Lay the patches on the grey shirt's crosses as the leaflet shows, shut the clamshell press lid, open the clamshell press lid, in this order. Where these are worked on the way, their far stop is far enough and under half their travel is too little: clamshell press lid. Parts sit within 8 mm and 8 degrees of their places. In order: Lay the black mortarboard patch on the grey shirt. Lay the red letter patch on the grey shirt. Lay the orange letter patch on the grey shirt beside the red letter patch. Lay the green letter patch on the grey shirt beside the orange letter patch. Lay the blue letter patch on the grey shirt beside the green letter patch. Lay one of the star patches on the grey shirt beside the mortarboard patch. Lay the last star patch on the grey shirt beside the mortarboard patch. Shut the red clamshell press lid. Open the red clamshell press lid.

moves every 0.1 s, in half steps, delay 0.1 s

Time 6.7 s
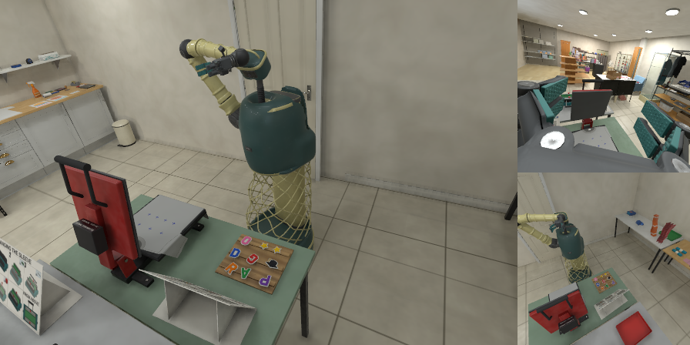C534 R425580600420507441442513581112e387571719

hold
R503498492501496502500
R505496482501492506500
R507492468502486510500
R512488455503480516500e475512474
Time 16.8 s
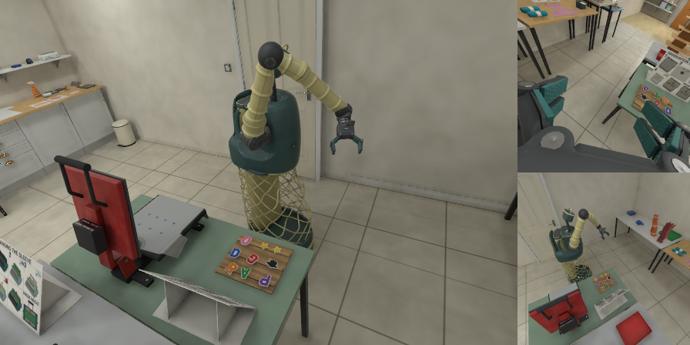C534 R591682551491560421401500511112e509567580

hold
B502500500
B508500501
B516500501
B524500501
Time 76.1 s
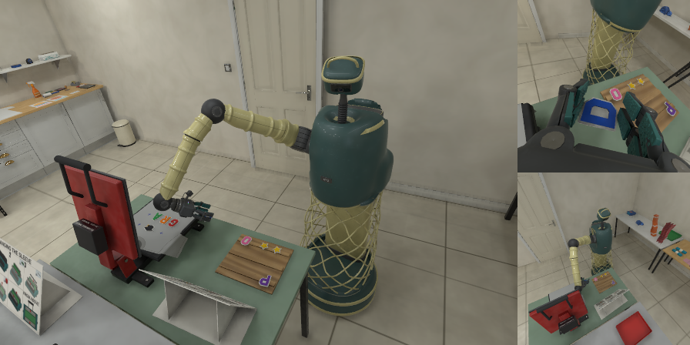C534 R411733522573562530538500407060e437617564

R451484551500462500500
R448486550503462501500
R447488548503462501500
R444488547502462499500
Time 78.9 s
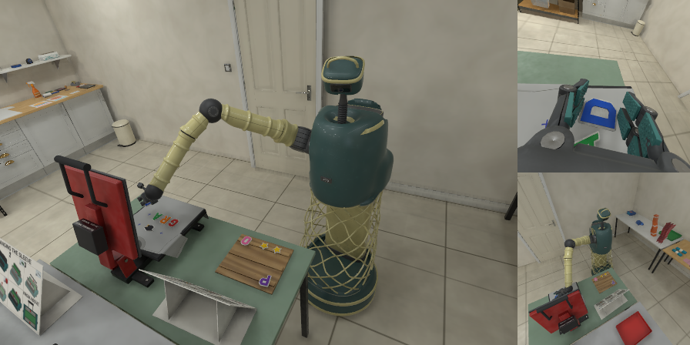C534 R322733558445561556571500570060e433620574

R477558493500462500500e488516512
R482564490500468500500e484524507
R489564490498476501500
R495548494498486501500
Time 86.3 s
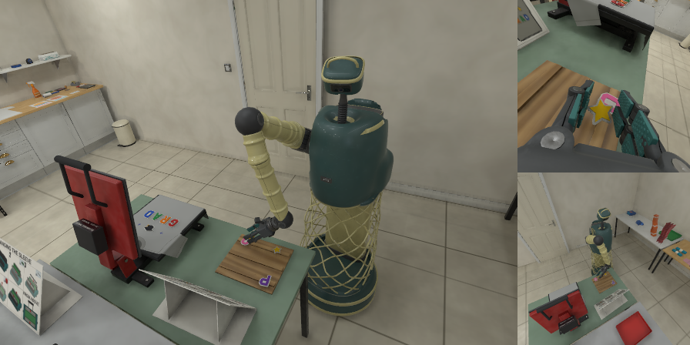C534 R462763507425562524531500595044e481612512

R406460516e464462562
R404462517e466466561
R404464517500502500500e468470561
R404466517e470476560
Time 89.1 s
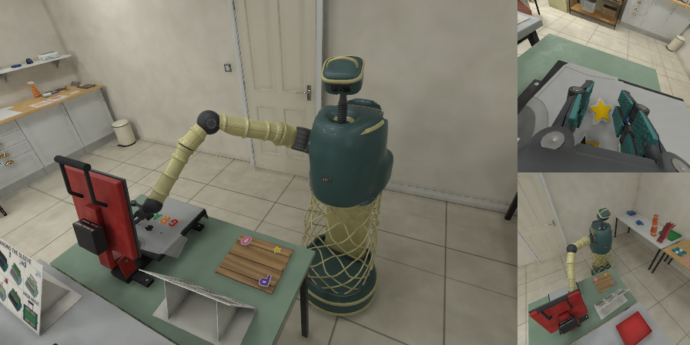C534 R311746536431562537547500588044e429631566

R494528496
R502514495
hold
hold
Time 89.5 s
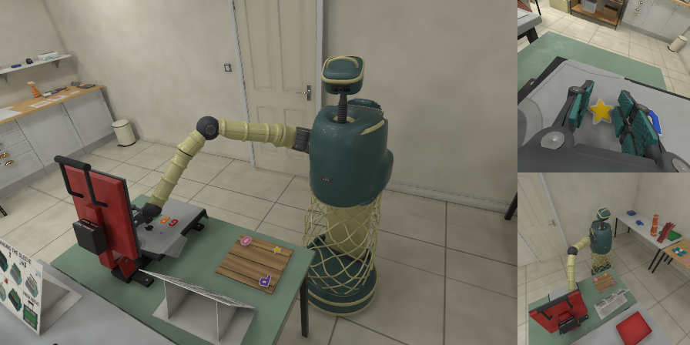C534 R309751536430562537547500588044e427637564

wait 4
R504498498
hold
hold
hold
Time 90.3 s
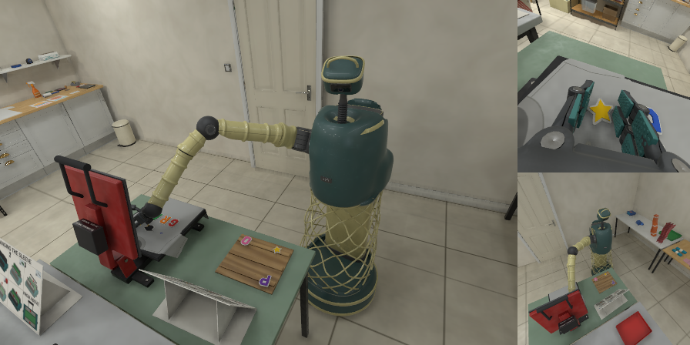C534 R309751536430562537547500588044e427637564

R502498499500500500514
R502498499500500500510
hold
hold
R507484497
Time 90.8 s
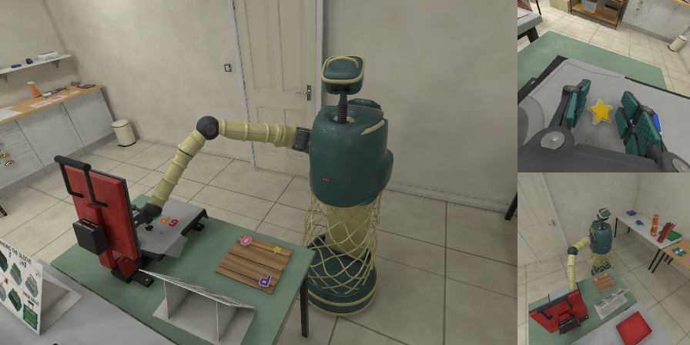C534 R309751535431562537547500588054e427637564

R516462493
R538444483e519450509
R565442473e528438505
R582448467e537432494
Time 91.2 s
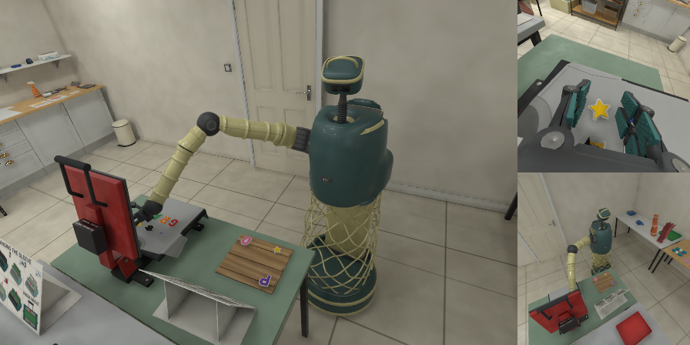C534 R313744533430562536546500589054e429630565

R593458462e541436488
R597468463e543442483
R600476464e542448481
R603482465499502498508e541452479
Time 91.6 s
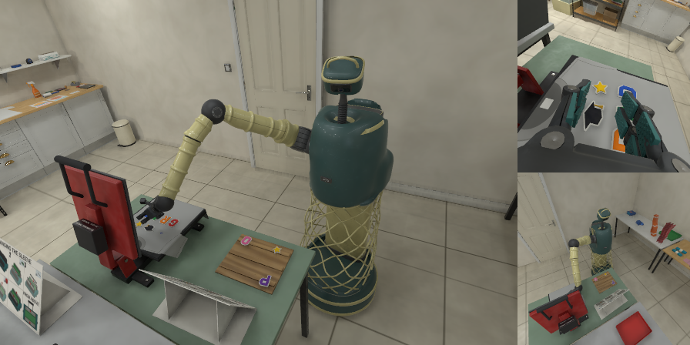C534 R333735526430562536546501589054e439616563

R603488465e542456477
R605492466502502499500e540462473
R606496467e539468474
R605500470500504500500e540472471
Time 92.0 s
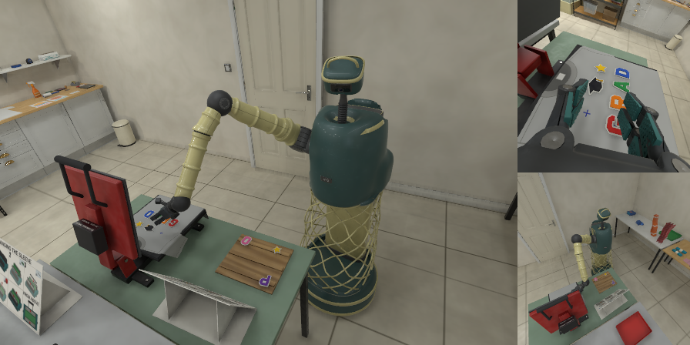C534 R356732518430562536546501589062e448605558

R606504472e539476469
R607506474501504497500e538478467
R607510475501504497500e537482466
R608512477500506500500e536486464
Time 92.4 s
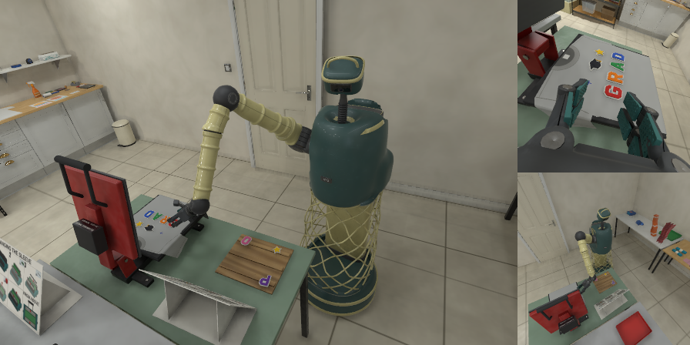C534 R379732512431562538548501588062e457599551

R609516479500506500500e536490464
R608518482501506497500e537492461
R608520482501506497500e536496459
R608520482500506500500e536500458
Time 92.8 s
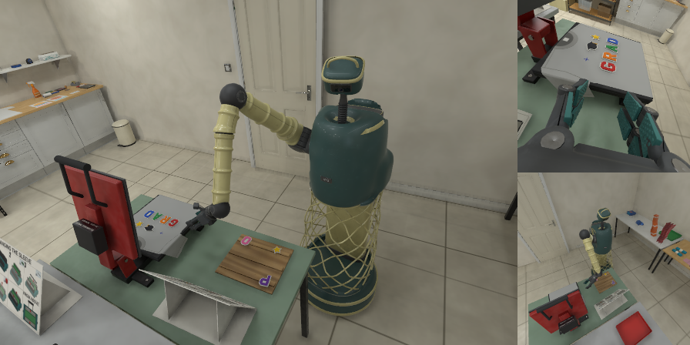C534 R403735508432562540551500586062e466596543

R607524484500508500500e535502456
R608526486e535506456
R607528484501506497500e534508454
R607528484501506497500e535512451
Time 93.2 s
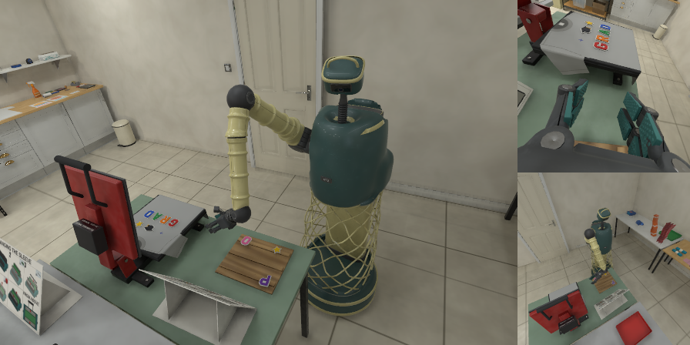C534 R426739504434562543555501584062e474596534

R606530487500506500500e535516451
R606534487500506500500e537520450
R605536485e536522449
R605536485499504498500e538524448
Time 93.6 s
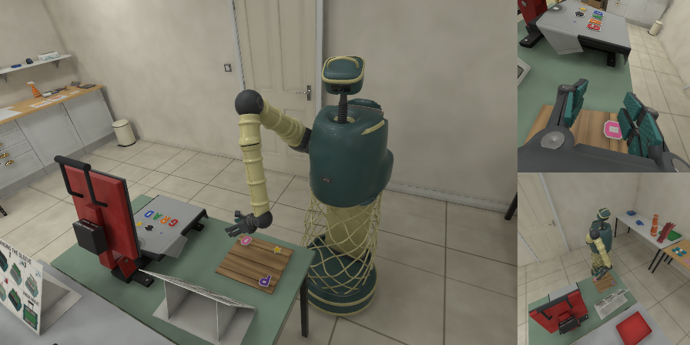C534 R450746502435561545558501582062e483599522

R604538488e540528447
R604540488e540532447
R603542486e541536446
R597542487e542538448
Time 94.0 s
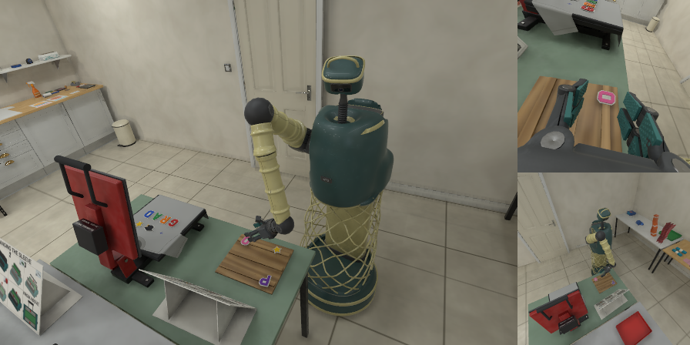C534 R472753499436562546559501581062e492605511

R589540488e540538453
R573534491e517538466
R552524494e483538481
R530516498e470530492
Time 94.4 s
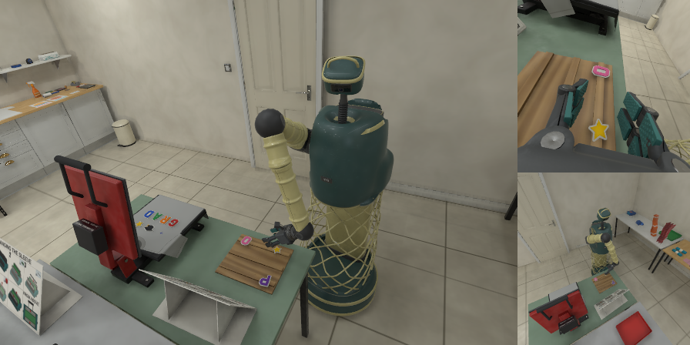C534 R492761496436561546559501581062e501613501

R511508500
hold
hold
hold
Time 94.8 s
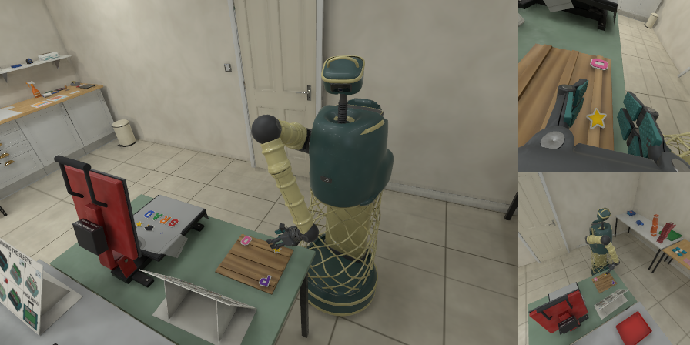C534 R496764496437562546559500580062e497617499

R498500501
hold
R499500503
R497500503
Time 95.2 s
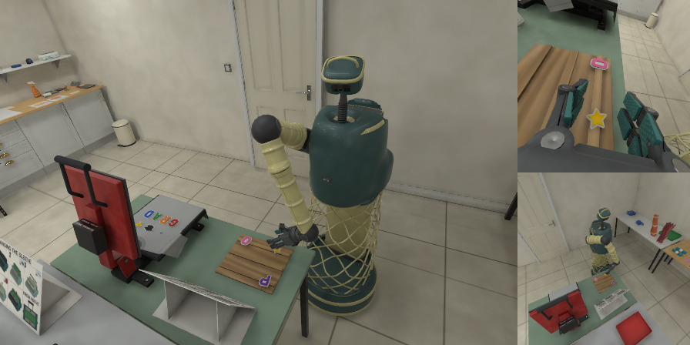C534 R496764496437562546559500580062e497617499

hold
R500500500
hold
R500502500
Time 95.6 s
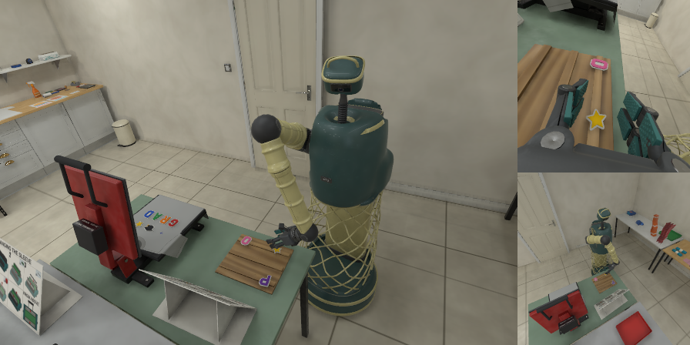C534 R495764497437562546559500580062e497617500

R500522500
R501544502500502500500
R500548500e496544476
R500540500e490538483
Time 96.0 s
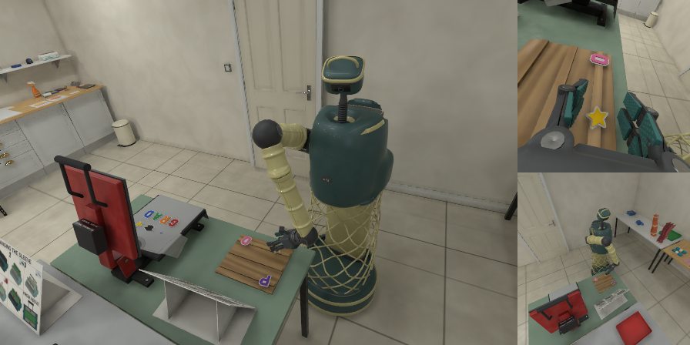C534 R495770497437562547560500580062e497621497

R499534503e474540490
R500528500e457544497
R500518500e468528501
hold
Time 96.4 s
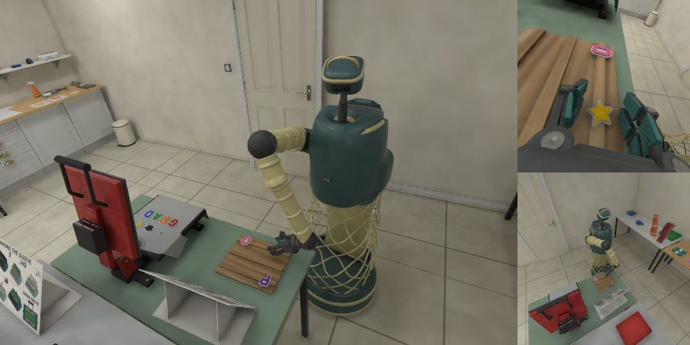C534 R495777497437562547560500580062e491630494

hold
R502498499500500500478
hold
hold
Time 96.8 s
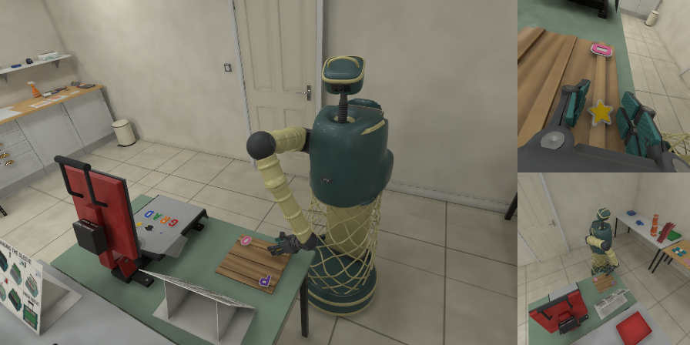C534 R495777497437562547560500580046e490631494

hold
hold
R500500500500500500495
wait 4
R503500501
hold
hold
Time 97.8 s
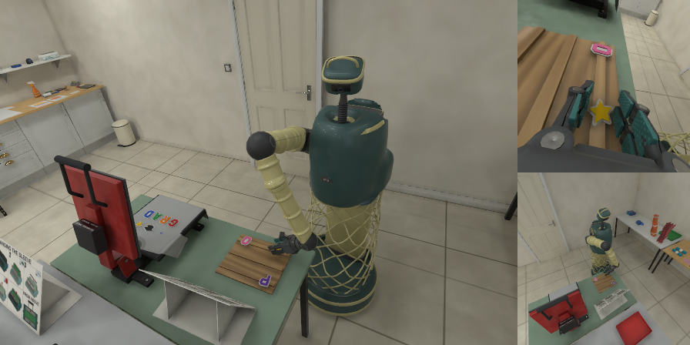C534 R495777497437562547560500580044e490631494

hold
R489478500
R476458504
R454448510e471450544
R432446515e460450553
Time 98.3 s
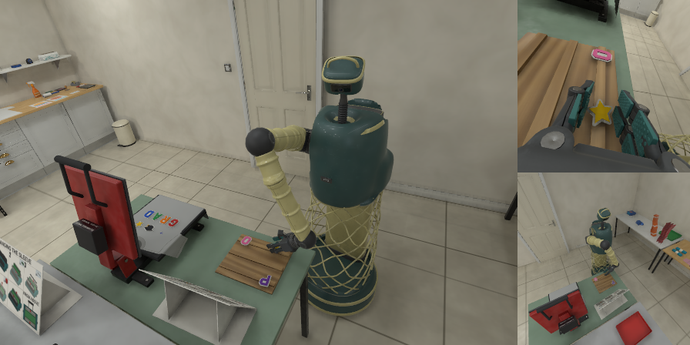C534 R493773497437562547560500580044e489627497

R417448516e457450559
R411452516e458454558
R409456517e460460558
R406460516e462464557
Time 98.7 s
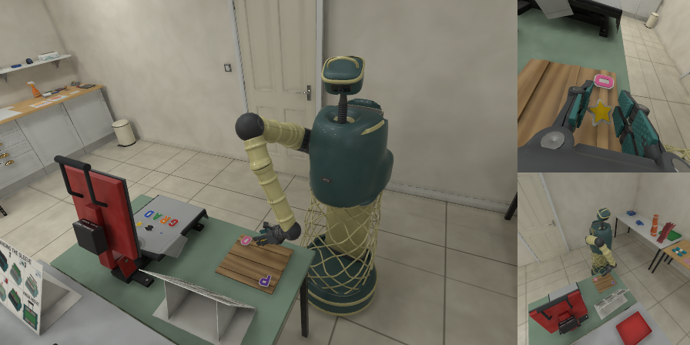C534 R475762500438562547560500580044e479616510

R405464514501498502500e466468555
R404464511501494502500e467472554
R403468509501494502500e470476551
R403470509500492500500e471478553
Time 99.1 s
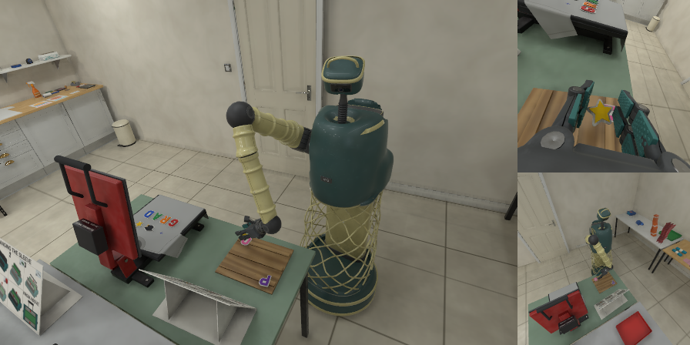C534 R454753503437562546559500581044e471608523

R402472507500490500500e470482551
R399474504499490503500e471486548
R399476504499492503500e472490545
R401476503500492500500e474492545
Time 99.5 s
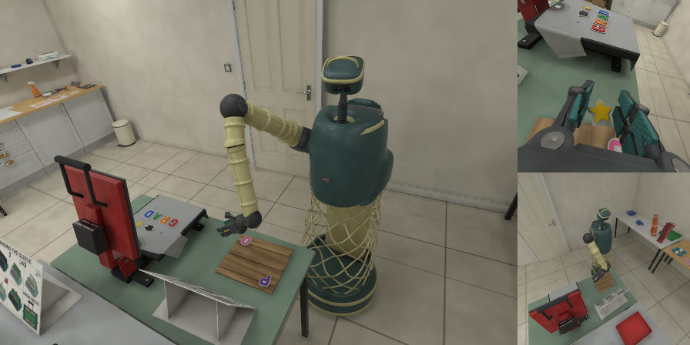C534 R432747505434562542554500584044e464604535

R401478505500492500500e473494543
R399480509499492503500e471500542
R399482509499494503500e472502539
R399482510500496500500e473506537
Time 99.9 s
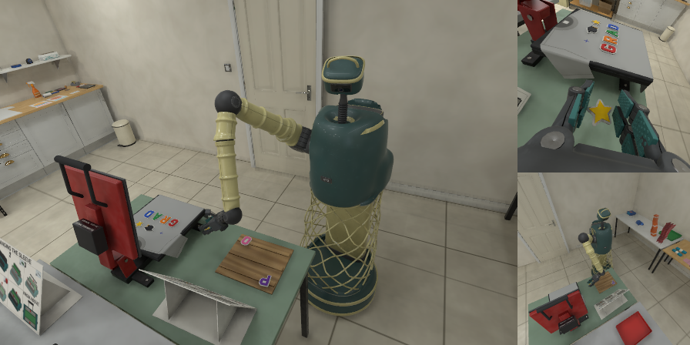C534 R409743506432562539549500587044e457603545

R400484512500496500500e472510535
R401488514e470514531
R400492517e470518527
R397494516e470522525
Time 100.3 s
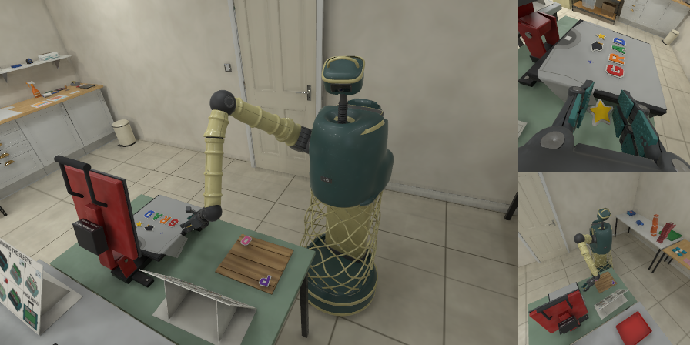C534 R387740509432563537548500588044e451605553

R399498515e468528521
R401506514e467534515
R403514513e467542509
R408524511e465548505
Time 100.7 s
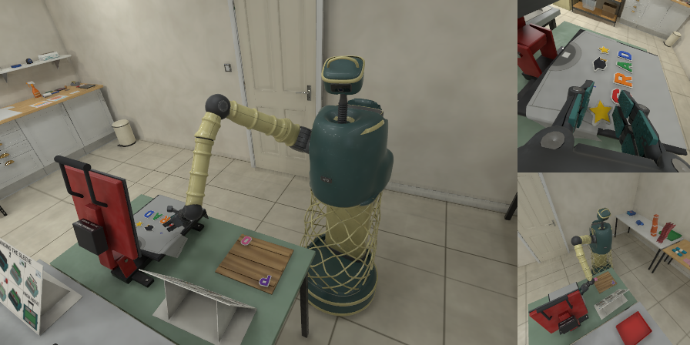C534 R364740513432563537548500588044e443611558

R427536509e470548496
R450544505e475546489
R474536501e483536488
R492526497e491524489
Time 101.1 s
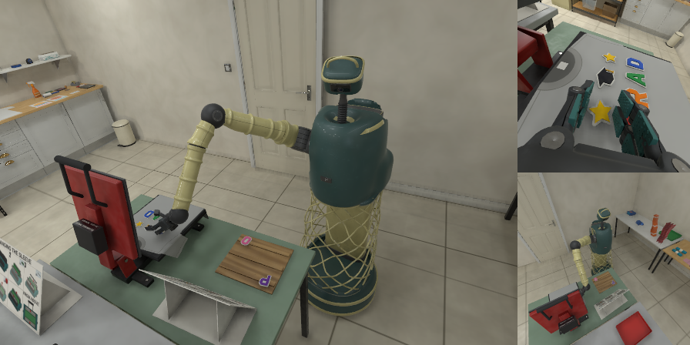C534 R347748515432563537548500588044e436622558

R501514497e497512493
Re498504496
R502502499500500500500
hold
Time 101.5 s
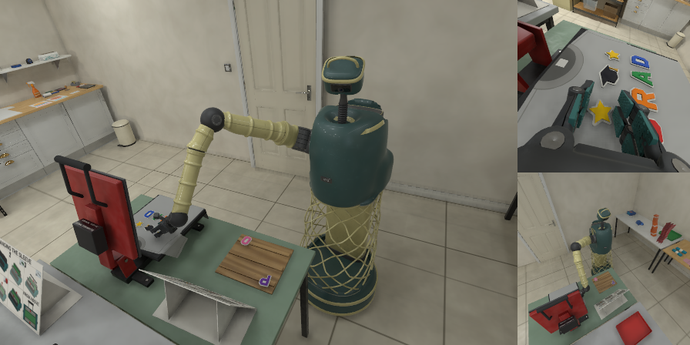C534 R346751515431562537547500588044e435625557

R502502499500500500515
R502502499500500500510
hold
hold
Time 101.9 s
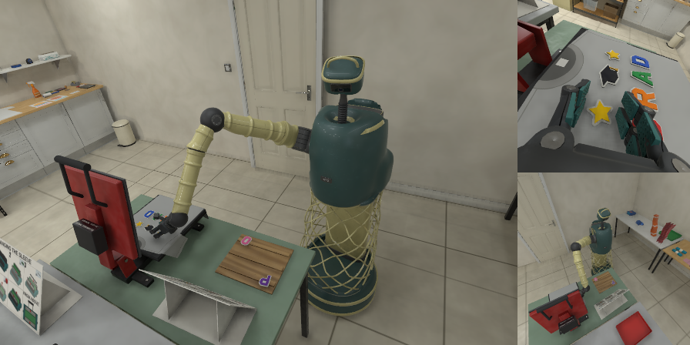C534 R346751515431562537547500588055e435625557

R500496500
R500474500
R502446499e510468522
R504416500496500502500e516452535
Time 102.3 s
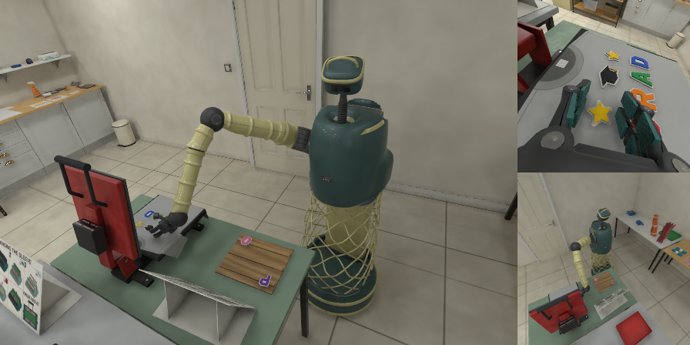C534 R346749515431562537547500588054e436623557

R504402505495500502500e522442543
R501396506493500503500e523438551
R501394508488500503500e526438556
R501394508486500504500e527440560
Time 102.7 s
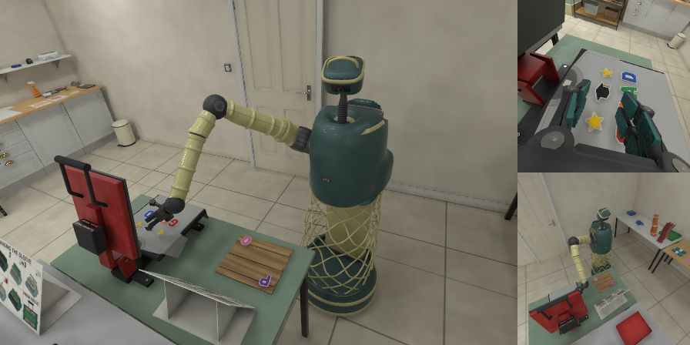C534 R346729516430562534547504588054e440611567

R504394509485500507504e528444562
R504394509485500507500e528448562
R501394508485500505500e531454563
R501394508485500505500e530458561
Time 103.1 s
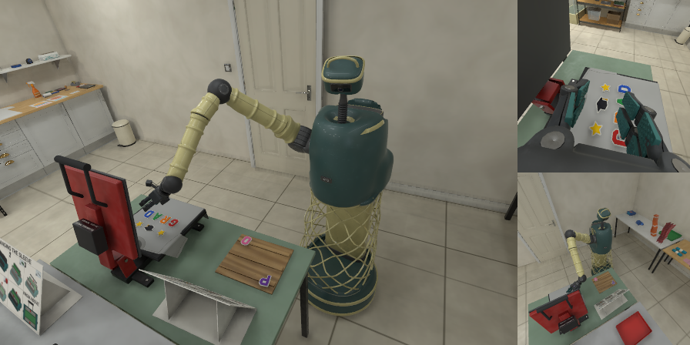C534 R347705518427563527546516587058e447598581

R504394509485500507500e529460559
R504394509485500507500e531464558
R503394507485500505500e530470557
R501394508485500505500e529472555
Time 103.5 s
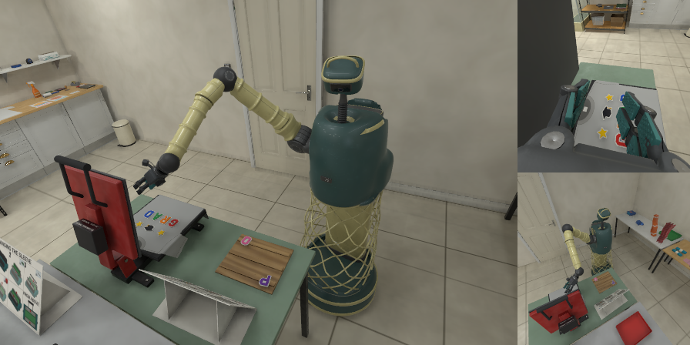C534 R347682520424562519544529585058e454589595

R502394510487500506500e528474551
R504394509487500506500e527478549
R503394507485500507500e526482548
R501396508485500507500e527484545
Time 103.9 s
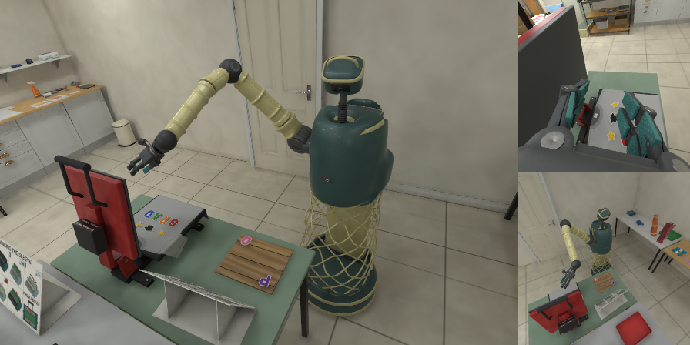C534 R347658521422561512543540581058e460583607

R501396508485500505500e525486541
R501394506485498505500e521488537
R497394503485498507500e518490529
R484398494485500507500e508496512
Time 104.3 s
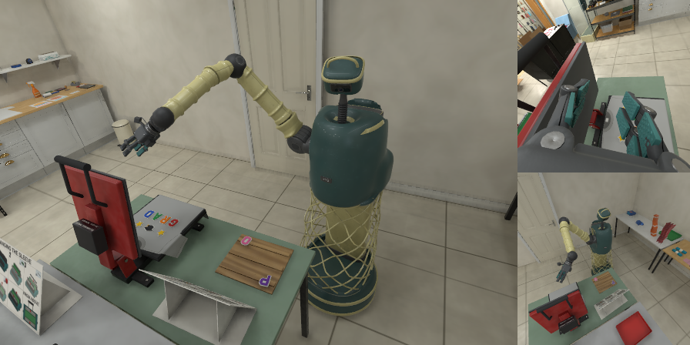C534 R347635523419559504541551576058e465580616

R468404484487500506500e496502491
R448424467489500505500e480510465
R431444454491500504500e466520441
R422468443e458528422
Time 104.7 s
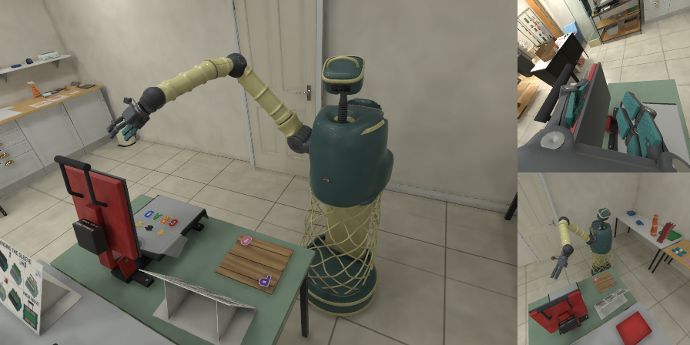C534 R341614520417556498539560570058e464581614

R416488437e452536410
R416500435e452544403
R421506437e454552404
R435514444
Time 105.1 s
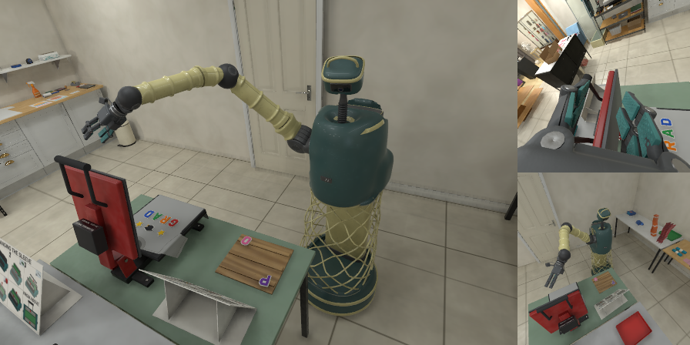C534 R322609507417556497539561569058e453589595

R449524451
R463532457
R474538461
R479544463499498503500
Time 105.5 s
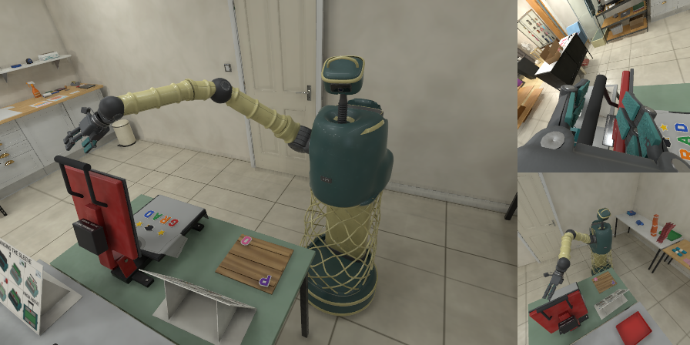C534 R310614496417556497539561569058e446599578

R483546466
R488538473
R491526480
R498514490
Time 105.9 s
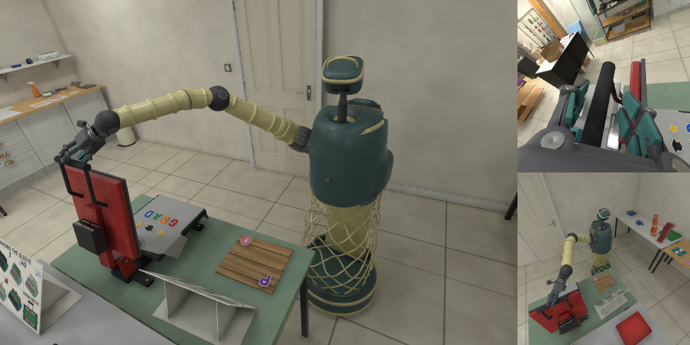C534 R305624489417555496538562569058e443605570

hold
hold
R502498499500500500467
hold
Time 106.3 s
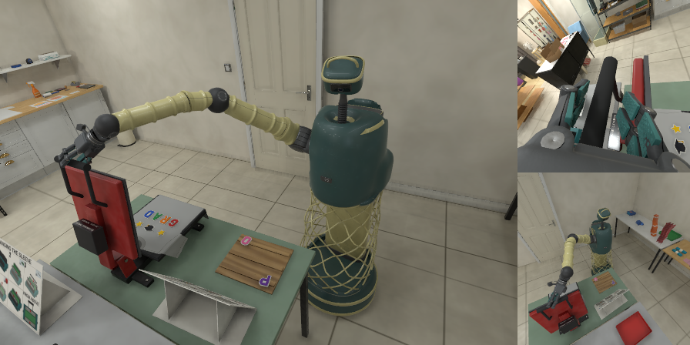C534 R305626488416555496537562569058e443606569

hold
hold
hold
hold
R510504513502500499495
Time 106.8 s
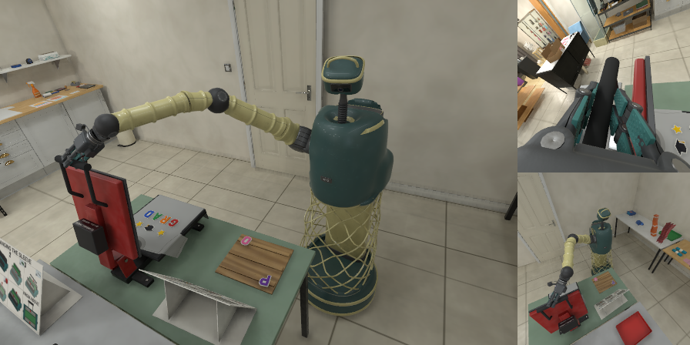C534 R304625487416555496537562569030e443606569

R517504527504500498500e503482536
R526506543505500496500
R532510556506500495500
R538514569508502494500
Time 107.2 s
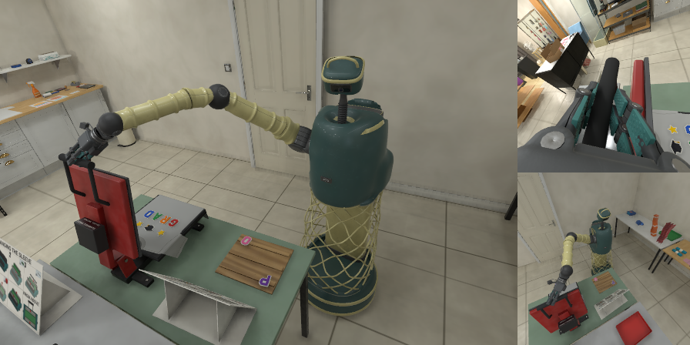C534 R307626492416555496537561570030e444603576

R543518580510502493500e518464584
R547526589510502493500
R548530592510500493505
R548538592512500492500e523476590
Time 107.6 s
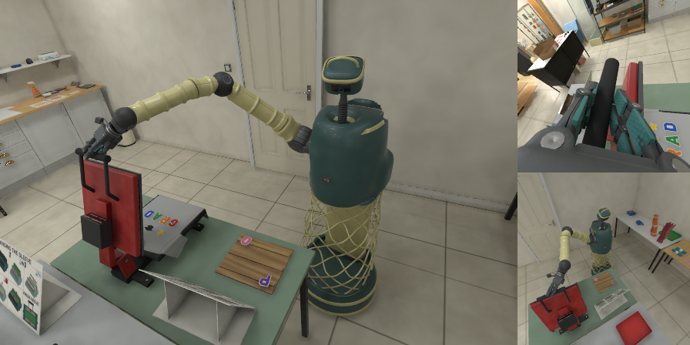C534 R316628508418557499539557573030e449594594

R546542591512502492500e521484585
R545548589512502492500e524486581
R542550588512500492500e522490578
R541556587512500492500e520494574
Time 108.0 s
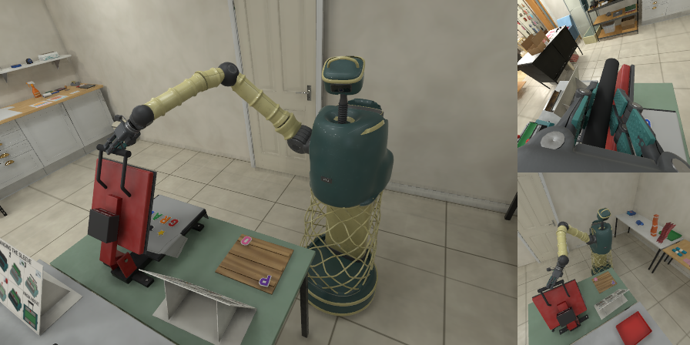C534 R327636528420559503540551576030e455588614

R539556581510502493500e518498569
R526544558508502494500
R514530535
R509524525505500496500
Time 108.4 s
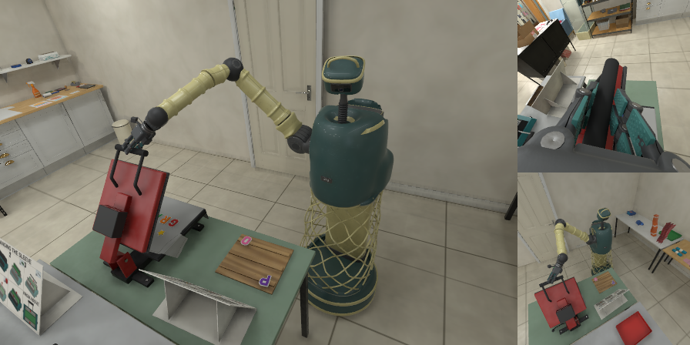C534 R336645543422562507542545579030e459587628

R507524525505500498500
R507524525
R507526521505500496500e522478486
R508526523e552442441
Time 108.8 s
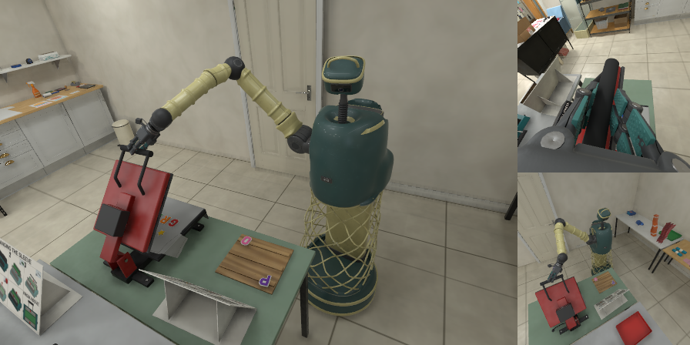C534 R339649548422563508543543580030e461587632

R517540538507500497500e572430426
R527558560510502498500e572440430
R535574572511502495500e558456443
R535580572512500492500e547464435
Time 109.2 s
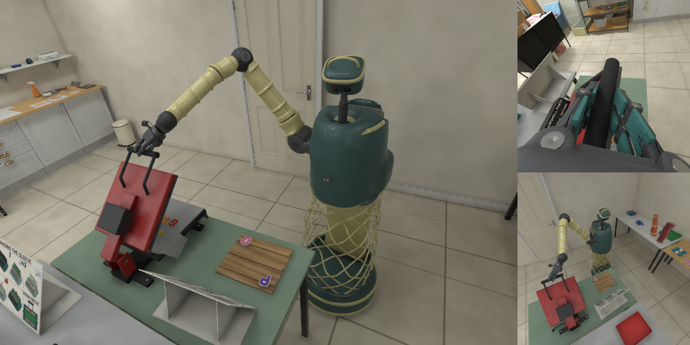C534 R343657556424564510543539581030e475574620

R532582567512500492500e544468403
R531584563513502494500e538476371
R529586559511502495500e528490344
R528588557511500495500e515508335
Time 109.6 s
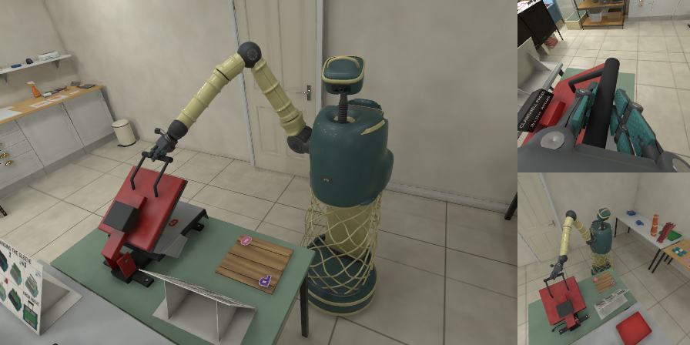C534 R351674571426566514545532583030e485567600

R524592553513502494500e490522386
R523594551513502494500e466528449
R520600550513500494500e449524514
R519602546508500494500e436524558
